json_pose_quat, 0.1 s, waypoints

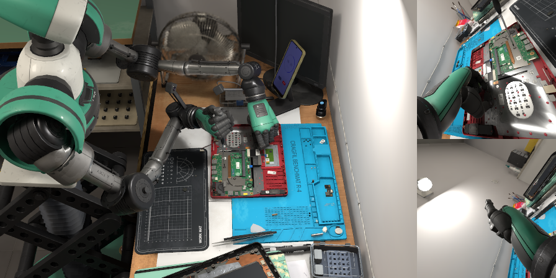R 495 29 221, 94 0 34, -5 -99 14, 0, tips 54 100 77, 23 46 56, 5 44 53, -12 42 46, -29 41 43. L 547 111 9, 1 -1 -100, -26 96 -1, 1, tips 18 -35 107, 18 -59 108, 6 -43 74, -10 -40 66, -22 -39 60. Base. Camera 439 -1183 1246, -2 73 -68, 100 -3 -6
{"right": {"position": [0.495, 0.029, 0.221], "rotation": [0.061, 0.572, 0.044, 0.817], "gripper": 0.000, "thumb": [0.054, 0.100, 0.077], "index": [0.023, 0.046, 0.056], "middle": [0.005, 0.044, 0.053], "ring": [-0.012, 0.042, 0.046], "little": [-0.029, 0.041, 0.043]}, "left": {"position": [0.547, 0.111, 0.009], "rotation": [0.003, -0.132, 0.991, -0.007], "gripper": 0.001, "thumb": [0.018, -0.035, 0.107], "index": [0.018, -0.059, 0.108], "middle": [0.006, -0.043, 0.074], "ring": [-0.010, -0.040, 0.066], "little": [-0.022, -0.039, 0.060]}, "base": [0.000, 0.000, 0.000]}

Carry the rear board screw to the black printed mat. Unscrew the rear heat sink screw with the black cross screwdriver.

{"right": {"position": [0.495, 0.031, 0.217], "rotation": [0.043, 0.571, 0.057, 0.818], "thumb": [0.055, 0.100, 0.077], "index": [0.023, 0.047, 0.055], "middle": [0.005, 0.047, 0.052], "ring": [-0.012, 0.044, 0.045], "little": [-0.030, 0.042, 0.042]}, "left": {"position": [0.546, 0.112, 0.002], "rotation": [0.000, -0.132, 0.991, -0.002], "thumb": [0.018, -0.035, 0.106], "index": [0.017, -0.061, 0.109], "little": [-0.021, -0.039, 0.060]}}
